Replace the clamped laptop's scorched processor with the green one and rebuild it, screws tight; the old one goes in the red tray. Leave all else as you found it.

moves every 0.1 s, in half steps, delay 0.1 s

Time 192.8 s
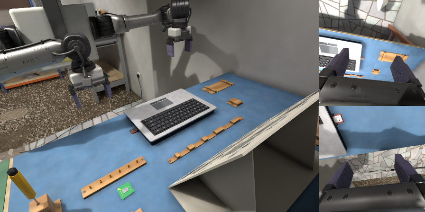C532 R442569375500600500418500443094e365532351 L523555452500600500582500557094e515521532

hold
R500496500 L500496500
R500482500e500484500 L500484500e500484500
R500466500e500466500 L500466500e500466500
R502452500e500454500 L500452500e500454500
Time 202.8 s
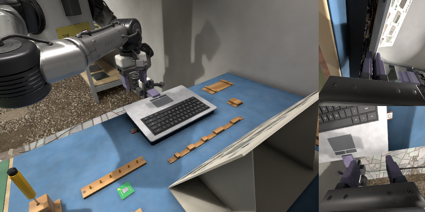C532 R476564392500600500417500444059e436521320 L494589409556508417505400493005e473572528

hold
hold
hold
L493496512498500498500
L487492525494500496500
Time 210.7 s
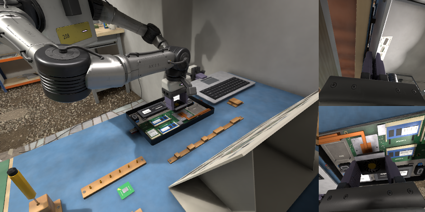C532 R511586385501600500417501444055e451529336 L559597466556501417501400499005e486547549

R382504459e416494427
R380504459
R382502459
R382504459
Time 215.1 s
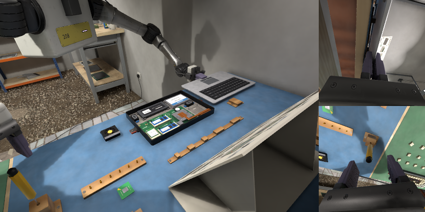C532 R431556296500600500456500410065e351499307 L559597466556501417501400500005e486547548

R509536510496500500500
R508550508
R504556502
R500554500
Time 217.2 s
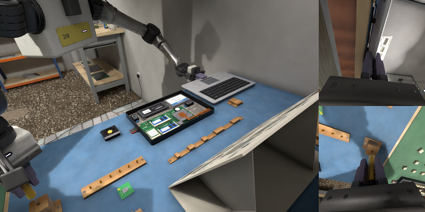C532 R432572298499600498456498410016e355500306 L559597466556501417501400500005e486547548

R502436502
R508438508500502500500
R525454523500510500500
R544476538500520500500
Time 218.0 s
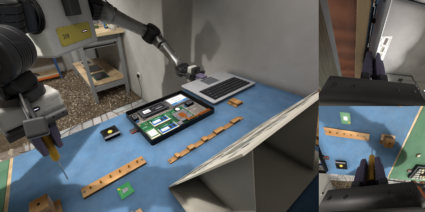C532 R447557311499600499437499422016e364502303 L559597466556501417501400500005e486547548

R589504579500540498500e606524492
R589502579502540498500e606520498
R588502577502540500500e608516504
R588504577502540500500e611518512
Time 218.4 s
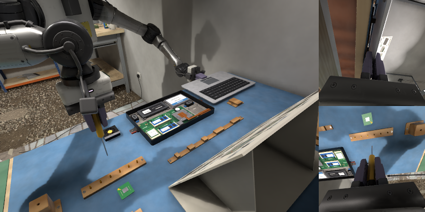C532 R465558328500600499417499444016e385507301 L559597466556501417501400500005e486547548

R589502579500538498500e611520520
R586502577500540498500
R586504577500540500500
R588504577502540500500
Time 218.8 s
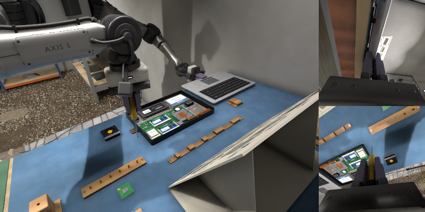C532 R484559344500600499405499470016e409512305 L559597466556501417501400499005e486547548

R591502579502540498500
R588502577500540498500
R586502577500538498500e595504559
R584504575500538498500
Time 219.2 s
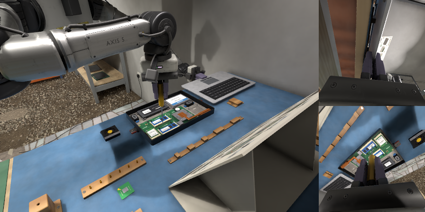C532 R502559361500600500400500499016e431515316 L559597466556501417501400500005e486547548

R572508562500534498500
R557516549500526500500
R534530528500514500500 L500500500
R515540513
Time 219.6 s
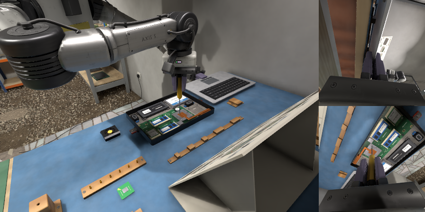C532 R516562373499600500402500521016e447517328 L559597466556501417501400499005e486547548

R502530502
hold
hold
hold
R500502498
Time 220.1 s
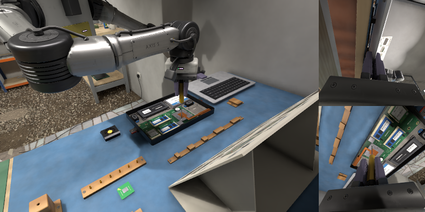C532 R517567374500600499402500521016e448520330 L559597466556501417501400500005e486547548

R500506498
R500514500
R502518500500494500500
R502514500500452500500
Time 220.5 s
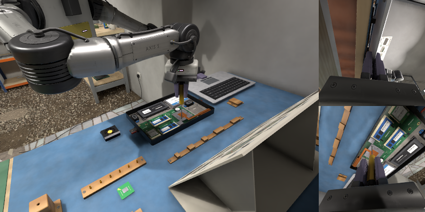C532 R517568374500600500402500520016e448521331 L559597466556501417501400500005e486547548

R504510500500406498500e502492500
R504510502500382498500e504486500
R504510502500376498500
R502510504498376498500
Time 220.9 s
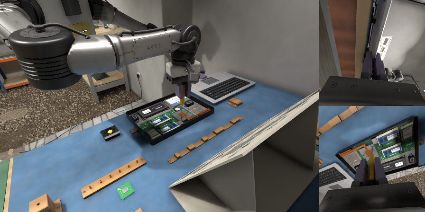C532 R518568374499600500410500457016e449519331 L559597466556500417500400500005e486547548

R500510504498376498500
R500510504500376498500e502492500
R500510504500376498500
R500510504500376498500
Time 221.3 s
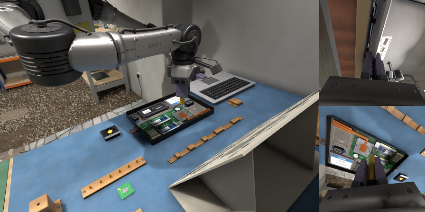C532 R519568375500600500488500401016e450516331 L560597466556501417501400500005e486547548

R498510504498374498500
R498510504498374498500e500496500
R498510502498376498500e502490500
R496510502500376498500e500492498
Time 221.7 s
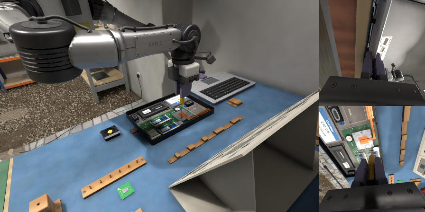C532 R518568376500600500562500422016e450516331 L559597466556501417501400500005e486547548

R496510502500376498500e500496498
R496510500498376498500e498500498
R496510500498376498500e498500498
R496510498500376498500e500496498
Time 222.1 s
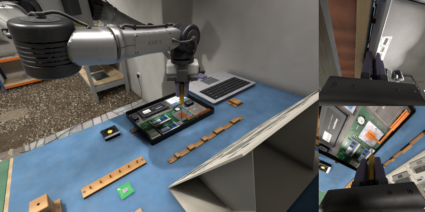C532 R518568376499600500600501499016e450514331 L559597466556501417501400500005e486547548

R496510498500374498500e498494496
R496510498500374498500
R498510496498376496500
R498510496500376498500
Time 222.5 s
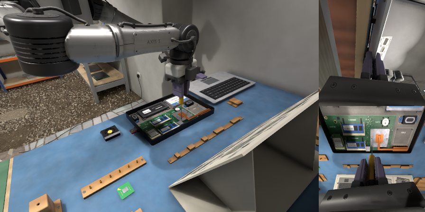C532 R517568376499600500563500578016e450512330 L559597466556501417501400500005e486547548

R500510496500384498500e496498496
R500510498500426498500e496496496
R500510498500470498500
R500510500
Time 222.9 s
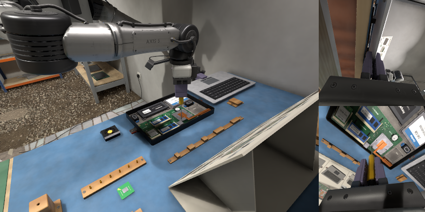C532 R517568375499600500501500600016e450511330 L559597466556501417501400500005e486547548

hold
R500508500
R500502500
R500494500500508498500
R500492502500550498500
R500494504500596500500
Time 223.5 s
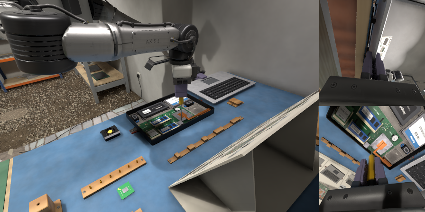C532 R517568375500600500503500600016e449511330 L559597466556501417501400500005e486547548

R502500506500618500500e506502506
R504500504500622500500
R504500502500622500500
R502500502500622500500
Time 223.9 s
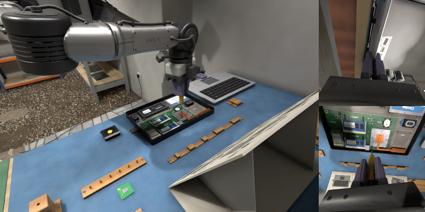C532 R517568376501600500572500569016e450512330 L559597466556501417501400500005e486547548

R502500502500622500500e504500504
R504500500502622500500
R506500498502622500500
R504502498500624500500
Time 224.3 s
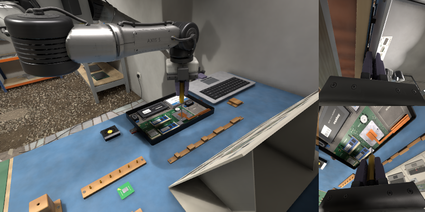C532 R518567376501600500599499488016e450513331 L559597466556501417501400500005e486547548

R504500498500624500500e500506502
R504498498500622500500
R502500496502622500500e500502500
R500502496502624500500
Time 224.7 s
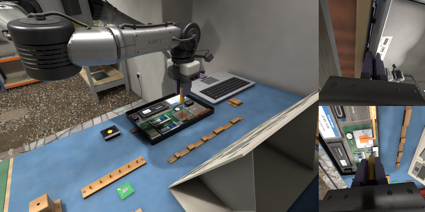C532 R519567375500600500553499415016e450514331 L559597466556501417501400499005e486547548

R500500494500624500500
R500500496500622500500
R500498496500622500500e498502498
R498500496502622500500
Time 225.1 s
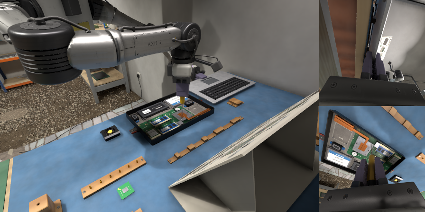C532 R519568375500600500456500410016e450516331 L559597466556501417501400500005e486547548

R496500496502624500500
R496500498500624500500
R496500500500622500500e496508498
R498500500500614500500
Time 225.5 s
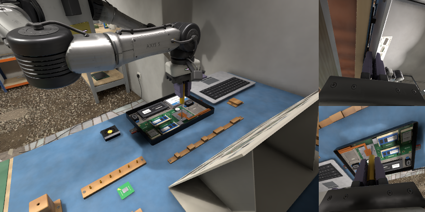C532 R518568374500600500405500467016e449518330 L559597466556501417501400500005e486547548

R498508500500574500500
R498512500500520500500
R500510500500456500500
R502508500500406500500e502492500
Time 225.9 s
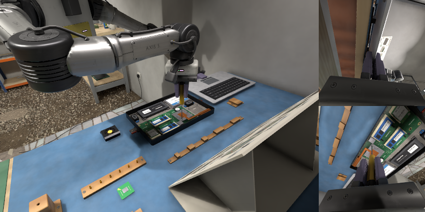C532 R517568374500600500402500520016e448520330 L559597466556501417501400500005e486547548

R504508502500380500500e504490502
R502508502498374500500e504490502
R502508504498374500500e502494502
R500508502498376500500e504492502
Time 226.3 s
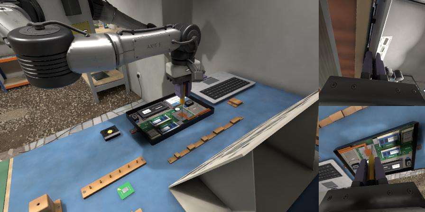C532 R518568374500600500416500446016e449517331 L559597466556501417501400500005e486547548

R500508502498376500500e504492502
R500508502498374500500e500494500
R498508502498374500500e502496502
R498508502498374498500e504494502
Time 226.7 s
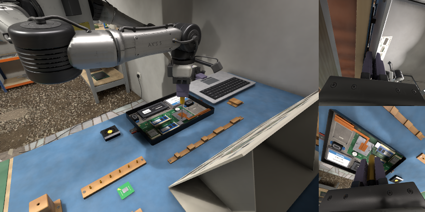C532 R518568375500600500489500401016e450516331 L559597466556501417501400500005e486547548

R498508500498374498500e502494500
R498508500498374498500e498496498
R498508500498376498500e498496498
R498508500498376498500e502494500
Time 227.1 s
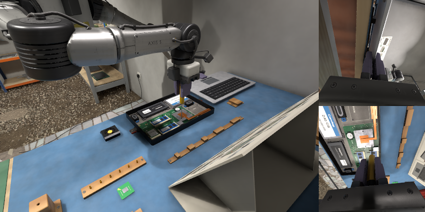C532 R518568376500600501571501429016e450514331 L559597466556501417501400500005e486547548

R498508500498374498500
R498508500498374498500
R496506500500374498500
R496506498500374498500e500494498
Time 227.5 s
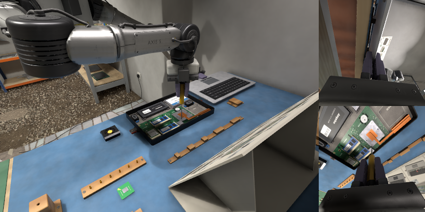C532 R518568376500600500599500511016e450513331 L559597466556501417501400500005e486547549

R498506498500376498500
R498506498500376498500
R500506496500374498500
R500506496500382498500e500492498
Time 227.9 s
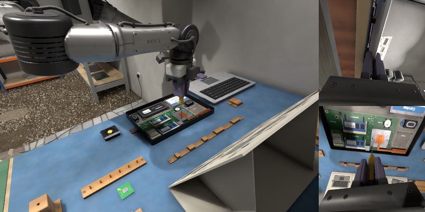C532 R517568376499600500554500584016e450512330 L559597466556501417501400500005e486547548

R500506498500424498500
hold
hold
hold
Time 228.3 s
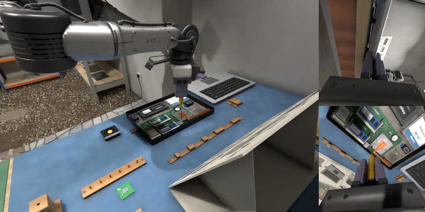C532 R517568375500600500501500600016e450511330 L559597466556501417501400500005e486547549

R500500500
R500494500500506498500
R500492502500548498500
R502494502500594500500
R502500504500618502500
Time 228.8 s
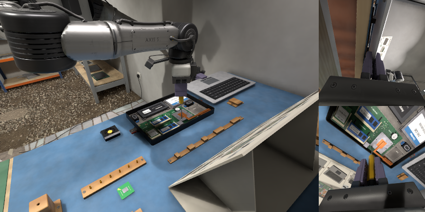C532 R517567375501600500515500599016e449511330 L559597466556501417501400500005e486547548

R504500504500622500500e502504504
R504500504500622500500
R504500500500622500500e504500504
R504502500500624500500
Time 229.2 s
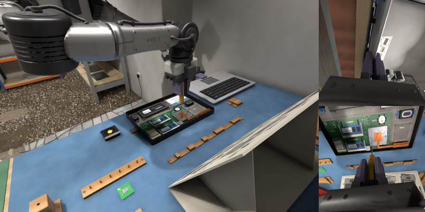C532 R517567376500600500585500552016e450512330 L559597466556501417501400499005e486547548

R504498500500624500500
R502500500502622500500e502502502
R504500498502622500500
R504500496500624500500
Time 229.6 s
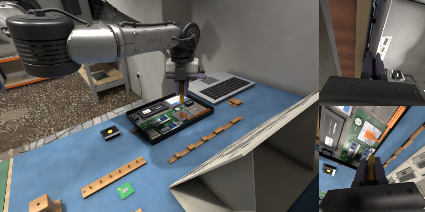C532 R518567376500600500594500466016e450513331 L559597466556501417501400500005e486547548

R502500496500624500500
R502500498500622500500e496504498
R500500496500622500500
R500500496500622500500
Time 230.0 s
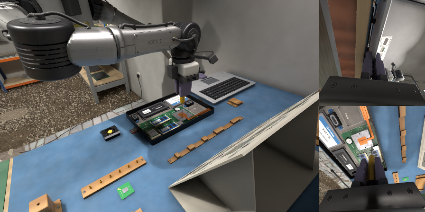C532 R518567375500600500532500405016e450514331 L559597466556501417501400500005e486547548

R500500496500622500500e498504498
R498500496500624500500
R498498496502624500500
R498500498502622500500
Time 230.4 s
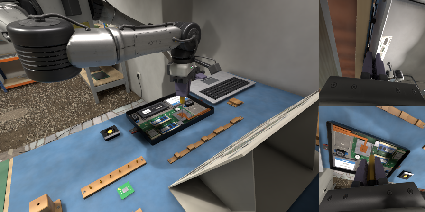C532 R518567374500600499446499416016e450515331 L559597466556500417500400500005e486547548

R498500498500622500500e496506498
R496500500500622500500
R496502500500616500500
R498508500500574500500
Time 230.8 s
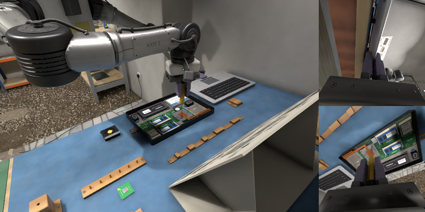C532 R518567374500600500401500489016e449517330 L559597466556501417501400500005e486547548

R500512500500520500500
R502510500500454500500e502494500
R504506500498406498500e506488502
R504506502498382498500
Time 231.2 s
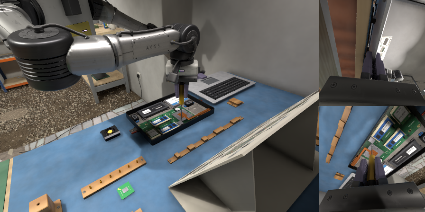C532 R517568374500600500400499508016e449518330 L559597466556501417501400500005e486547548

R502506502500376498500
R502506502500374498500
R502506502500374498500e502490500
R502506504498374498500
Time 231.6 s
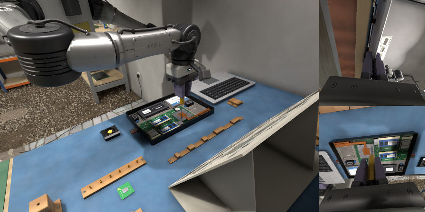C532 R518568374500600500429500429016e449517331 L559597466556501417501400500005e486547548

R502506504498374500500
R500506502498376500500
R500506502500376498500e500490498
R498506502500374498500
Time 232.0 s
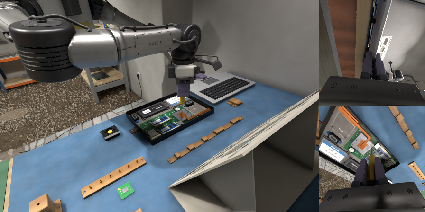C532 R518568375500600500522500402016e450514331 L559597466556501417501400500005e486547548

R498506502500374498500
R498506502498376498500
R498506502498374498500e502492500
R498506500498374498500
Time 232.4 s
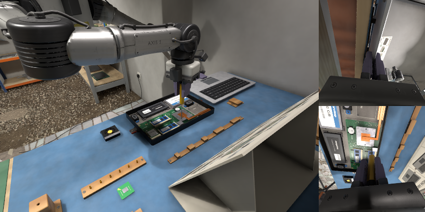C532 R518568376500600500584500446016e450514331 L559597466556501417501400500005e486547548

R498506500500376498500
R498506498500376498500
R498506498500374498500e500492498
R498506498500374498500
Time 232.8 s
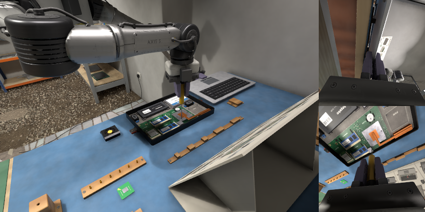C532 R517568376499600500591500543016e450512330 L559597466556501417501400500005e486547548

R498506498498374498500
R500506498498374498500
R500506496500384498500e496496496
R500506498500426498500
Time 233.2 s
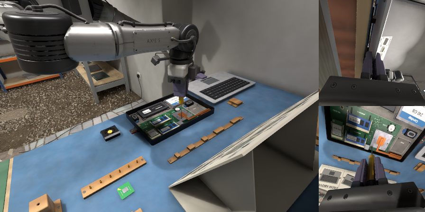C532 R517568375499600500523501597016e450511330 L559597466556501417501400500005e486547548

R502506498500470498500
R502506500500492498500
hold
hold
